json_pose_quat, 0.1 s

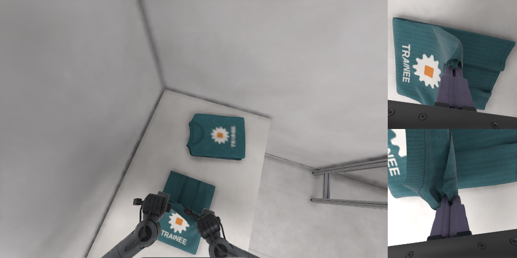R 93 -48 139, -4 1 -100, 95 -32 -5, 4. L 160 137 183, -5 1 -100, 95 -31 -5, 3. Base. Head 0 69. Camera 216 0 1005, 36 0 -93, 0 -100 0
{"right": {"position": [0.093, -0.048, 0.139], "rotation": [0.019, -0.811, -0.584, 0.013], "gripper": 0.004}, "left": {"position": [0.160, 0.137, 0.183], "rotation": [0.021, -0.809, -0.587, 0.017], "gripper": 0.003}, "base": [0.000, 0.000, 0.000], "head": [0.001, 1.200]}

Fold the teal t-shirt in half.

{"right": {"position": [0.104, -0.052, 0.129], "rotation": [0.033, -0.808, -0.587, 0.025], "gripper": 0.000}, "left": {"position": [0.174, 0.133, 0.170], "rotation": [0.038, -0.808, -0.587, 0.026], "gripper": 0.000}}
